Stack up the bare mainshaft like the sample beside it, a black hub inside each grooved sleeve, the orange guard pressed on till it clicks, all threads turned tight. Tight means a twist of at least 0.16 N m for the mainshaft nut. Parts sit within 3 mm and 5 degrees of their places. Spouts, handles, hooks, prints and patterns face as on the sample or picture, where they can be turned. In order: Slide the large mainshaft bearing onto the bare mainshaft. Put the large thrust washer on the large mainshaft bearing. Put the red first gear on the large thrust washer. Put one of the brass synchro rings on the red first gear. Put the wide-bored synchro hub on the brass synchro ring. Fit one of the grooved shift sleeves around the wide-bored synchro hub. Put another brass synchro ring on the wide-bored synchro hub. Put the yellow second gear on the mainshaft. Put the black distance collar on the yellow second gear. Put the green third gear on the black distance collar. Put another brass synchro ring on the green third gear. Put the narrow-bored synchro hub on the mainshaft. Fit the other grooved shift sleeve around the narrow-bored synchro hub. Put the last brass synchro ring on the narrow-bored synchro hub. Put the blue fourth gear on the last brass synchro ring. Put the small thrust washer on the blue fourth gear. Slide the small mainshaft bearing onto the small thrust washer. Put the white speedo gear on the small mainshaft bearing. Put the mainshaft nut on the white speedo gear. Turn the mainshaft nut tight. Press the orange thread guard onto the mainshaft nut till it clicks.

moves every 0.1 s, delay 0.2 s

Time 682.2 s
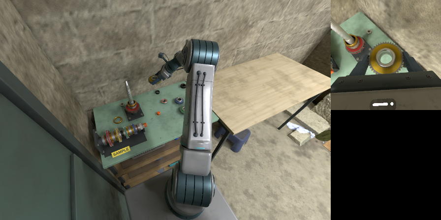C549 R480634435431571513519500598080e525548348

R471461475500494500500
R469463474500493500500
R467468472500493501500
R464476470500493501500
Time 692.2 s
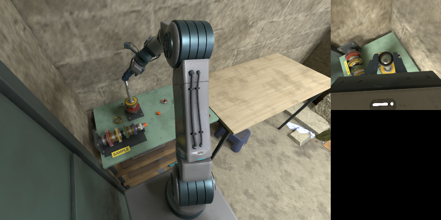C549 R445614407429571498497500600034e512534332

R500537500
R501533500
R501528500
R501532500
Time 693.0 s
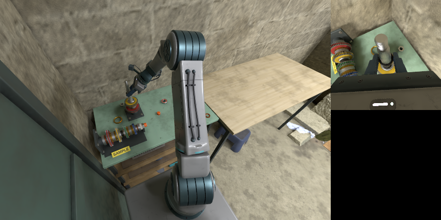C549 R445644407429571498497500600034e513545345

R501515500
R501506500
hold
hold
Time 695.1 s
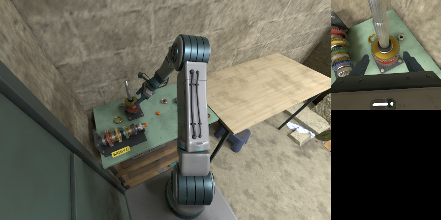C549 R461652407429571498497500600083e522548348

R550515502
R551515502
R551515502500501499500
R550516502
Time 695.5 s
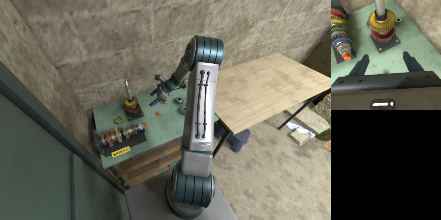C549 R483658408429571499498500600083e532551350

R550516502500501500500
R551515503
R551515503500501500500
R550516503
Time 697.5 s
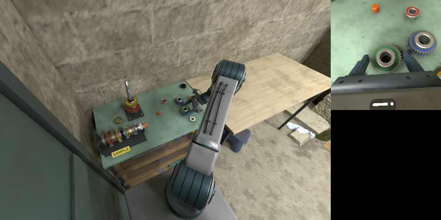C549 R534683409429571501502500600083e556572356

R500500500500500500460
R500500500500500500460
R500499500500500500460
R500499500500500500490
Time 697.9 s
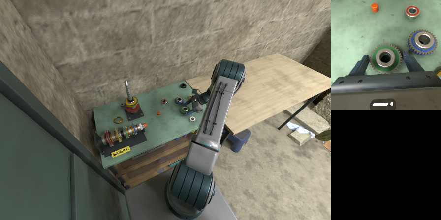C549 R534683409430571501501500600070e556572356

R499497500500500500490
R495486500500500500490
R489472499
R478462498
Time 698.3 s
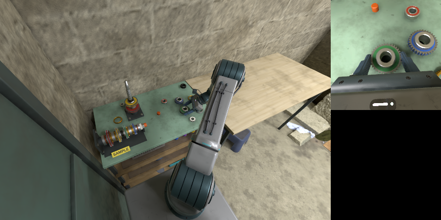C549 R533681409430571501502500600070e555570356

R469458498
R463458499
R462460499500499501500
R461462498
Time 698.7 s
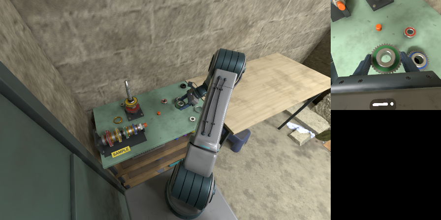C549 R521665409430571501502500600070e547557350

R461463498
R461462498500499500500
R461462499
R461462498
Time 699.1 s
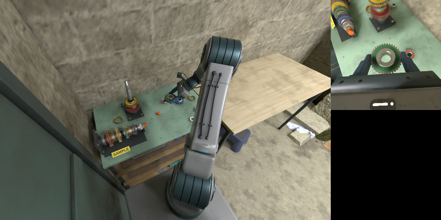C549 R504649409430571500500500600070e537546344

R461462498500499501500
R461462498
R461462499
R462462498
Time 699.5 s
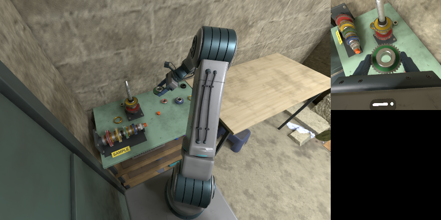C549 R486633408430571500499500600070e528538337

R461462498500499500500
R460463498
R458467498
R454475498500499501500
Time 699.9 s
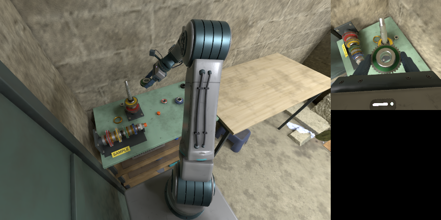C549 R469617408430572499498500600070e520533331

R452484498
R457495499
R467501499
R483501499
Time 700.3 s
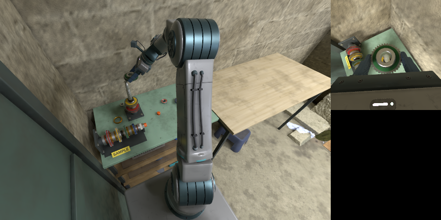C549 R449610408430571498497500600070e513533330

R495499500
hold
hold
R503510499500499501500
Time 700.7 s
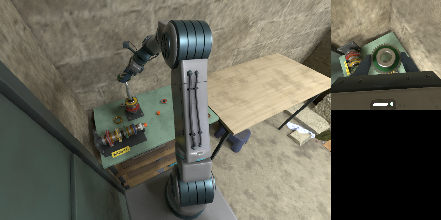C549 R444611408430571498498500600070e511534331

R504521498
R503531498e506509513
R502534499e505511515
R501530499
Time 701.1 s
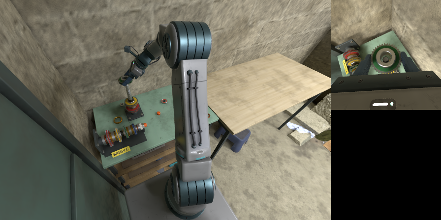C549 R445620407429571498497500600070e513536335

R501525500
R501527499
R501532500
R500534500
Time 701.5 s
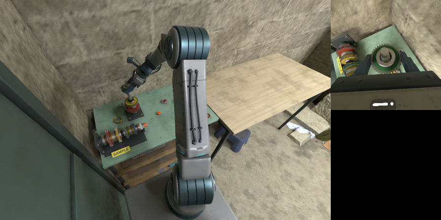C549 R445633407429571498497500600070e513541340

R500531500
R501522500
R501512500
hold
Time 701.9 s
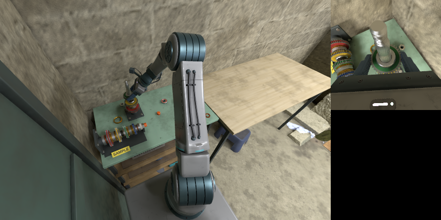C549 R445646407429571497497500600070e513546346

R501501500
hold
hold
R500499500500500500500
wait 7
R500500500500500500513
hold
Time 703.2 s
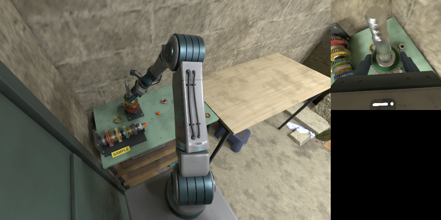C549 R445647407429571498497500600070e514547347

hold
hold
R504500500
R516500501
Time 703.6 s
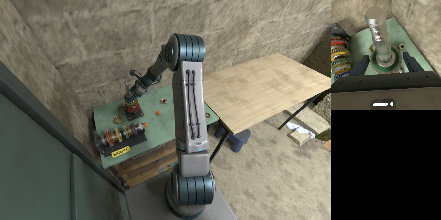C549 R445647407429571498497500600083e514547347

R529500503500501500500
R542501506499502500500
R548504509499503500500
R550508513500503500500
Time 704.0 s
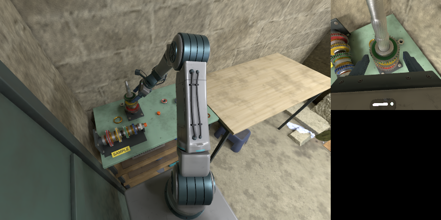C549 R457647408429571499498500600083e519546347

R549511515500503500500
R548513517500503500500
R547514518500503500500
R548515519500504500500
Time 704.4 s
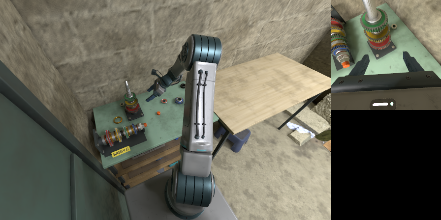C549 R478652414429570502503500600083e528549349

R548514518500504500500
R547514518500504500500
R547515518500504500500
R547515518500504500500
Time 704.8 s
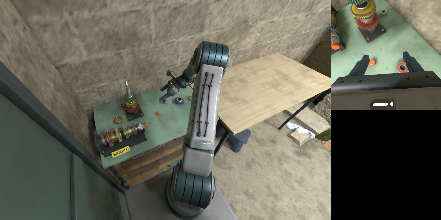C549 R499658422429570506508500600083e537556353

R548514518500504500500
R547514518500504500500
R547515518501504500500
R547514518501503500500
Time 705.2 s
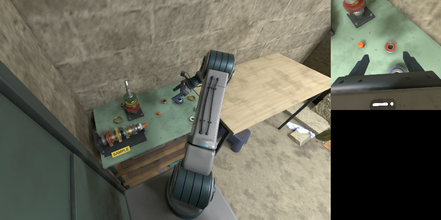C549 R520664429430570509514501599083e546566357

R548514518500504500500
R548515518500504500500
R545514518500504500500
R539512515
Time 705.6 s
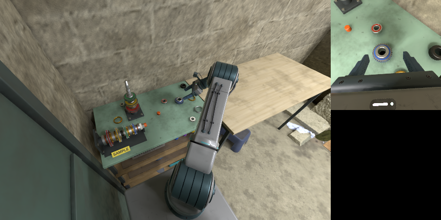C549 R540671437430570513519500598083e555580360

R529509511500502499500
R515504506
R504501502501501500500
hold
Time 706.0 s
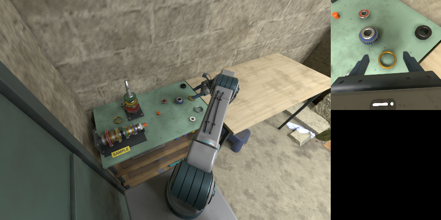C549 R553675441431571515522501598083e560591362

hold
R495509501500500500487
R490518501
R490522501
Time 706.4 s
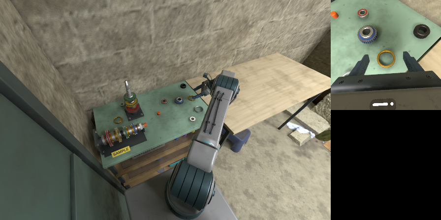C549 R553676442431570516523500597078e560592362

R494519501
R498512501
hold
hold
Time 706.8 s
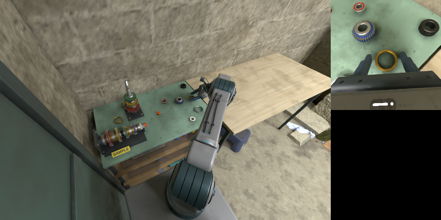C549 R550684442431570516522500597070e559597363

hold
R500500500500500499460
R500500500500500499460
R500499500500500500460
R500499499500500500490
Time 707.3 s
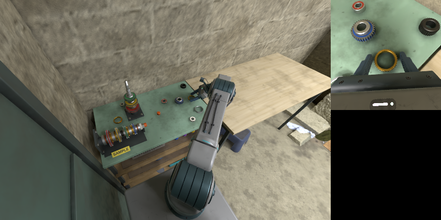C549 R550684442431571516522500597056e559597364

R497492498500500500490
R491479497500499500490
R481468494
R469464489500498500500
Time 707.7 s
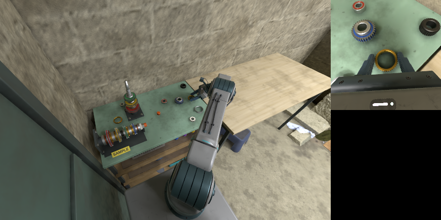C549 R549682441431571516522500597056e558592363

R461464486500496500500
R458466485500496500500
R457467485500497500500
R456467484500497500500
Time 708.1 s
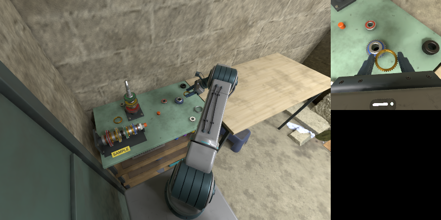C549 R535667437431571514519500598056e551573359

R457467484500496500500
R458467485499496500500
R457467485499497501500
R456468485500497501500
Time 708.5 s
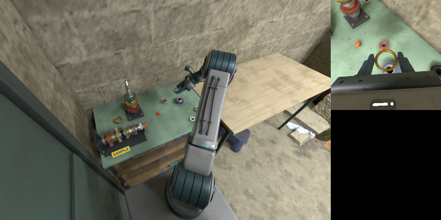C549 R516652431430571510514499599056e541558353

R457468485500497500500
R458467485500496500500
R458467485500496500500
R457468485500497500500
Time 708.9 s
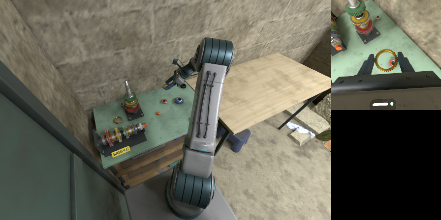C549 R498638425430571507510500600056e532547346

R457467485500497500500
R457467484500497500500
R457468485500497501500
R457469485500497501500
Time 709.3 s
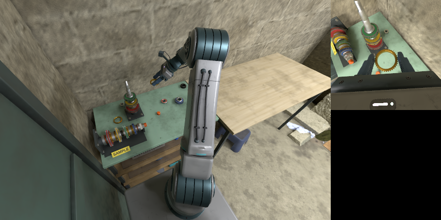C549 R479624419430571504505500600056e523538338

R455474484500496500500
R452481483500496500500
R454490484500497500500
R461499487500498500500
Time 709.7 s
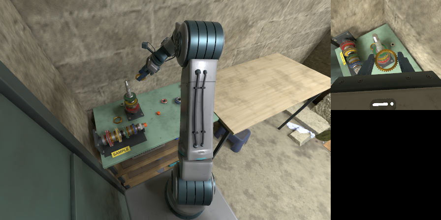C549 R459612412429571500500500600056e516534332

R474503491
R489502496500499501500
hold
R501500500
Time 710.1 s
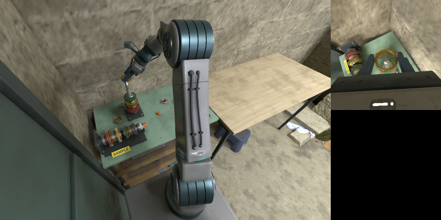C549 R445612407430571498497500600056e512534331

hold
R500505500
R500515500499501499500
R500527500
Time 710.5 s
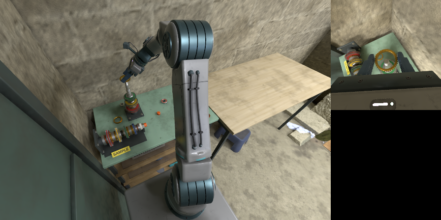C549 R445612407429570498497500600056e512534332

R500537500
R501542500e504514519
R501544500
R501538500
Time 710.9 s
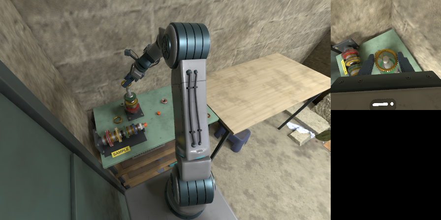C549 R445625407430571498497501600056e512538338

R500529499
R500520499
R501515500
R501509500
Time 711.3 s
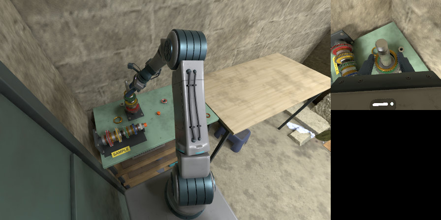C549 R445640407430571498497501600056e513544344

R500504500
hold
hold
R500500500500500500500
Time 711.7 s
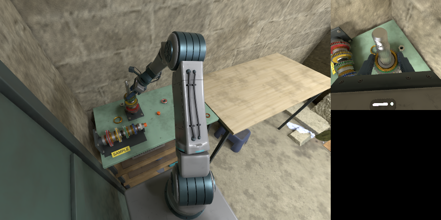C549 R445642407429571498498500600056e513545345

hold
hold
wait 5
R500500500500500500513
hold
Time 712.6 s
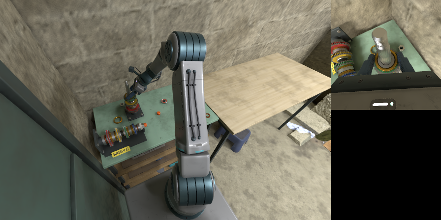C549 R445642407429571498498500600056e513544345

hold
hold
R503500500
R516500502500501500500
R530501505500503500500
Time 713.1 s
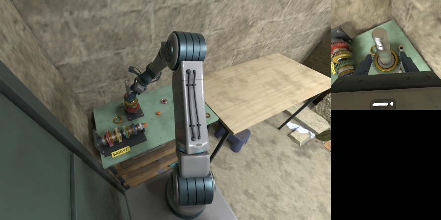C549 R445642407429571498498500600069e513544345

R542502512500506500500
R546505519500509500500
R546509526500511500500
R543513531499513500500
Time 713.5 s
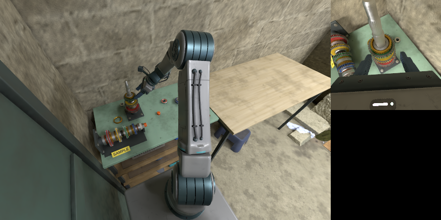C549 R461644412430571504506500600069e520544344

R541516534500514500500
R540516535500514500500
R541516534500514500500
R540516535500514500500
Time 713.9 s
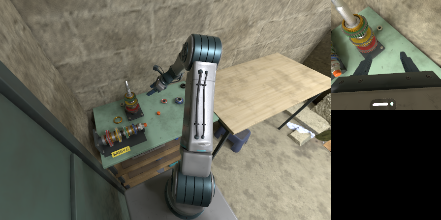C549 R480650425432571518526501597069e527549349

R540516535500514499500
R540516535501514499500
R540516535501514500500
R541517535500514500500
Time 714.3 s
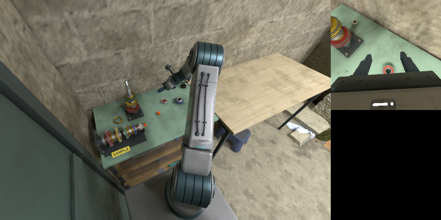C549 R497657440437571531545500589069e533557355

R541517535500514500500
R541516534500514500500
R541515534501514500500
R541516535501514500500
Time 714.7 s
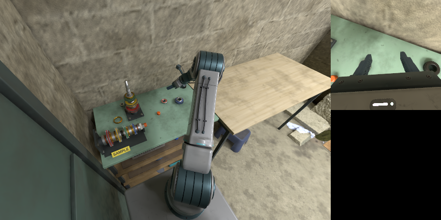C549 R516664455445571543562501578069e538568360

R540516535500514500500
R539516533500514500500
R534513528501512500500
R526510522501509500500
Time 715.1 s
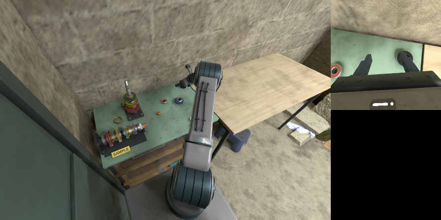C549 R533672470455571554577501564069e541582366

R514505512500505500500
hold
hold
hold
